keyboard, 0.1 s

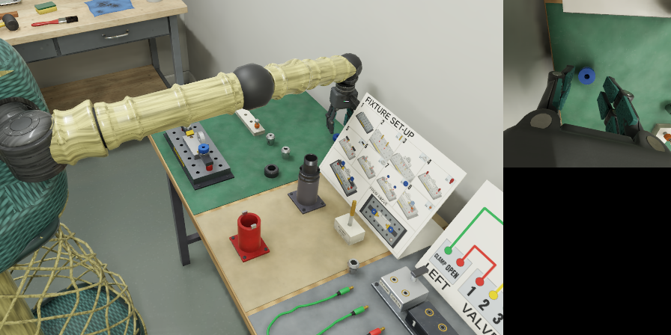R 310 977 1350, -1 100 -1, -98 -1 -19, 52. Camera 1894, 0 66 75, 100 0 0

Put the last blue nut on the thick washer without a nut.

> d1 f8
